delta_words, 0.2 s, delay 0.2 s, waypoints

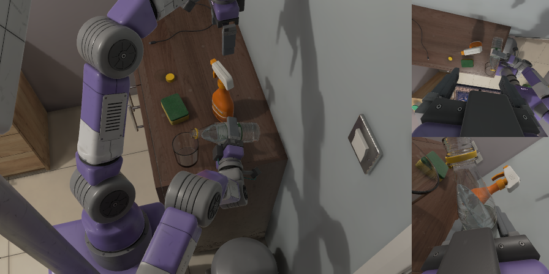R 38 1103 675, -3 9 100, 36 -93 10, 62. L 23 790 753, 0 100 0, 23 0 -97, 94. Camera 1204, -2 86 50, 100 2 0

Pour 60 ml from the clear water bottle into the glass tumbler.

R right 2 down 2 away 2 tipaway 2 tipright 6 close 4 L right 0
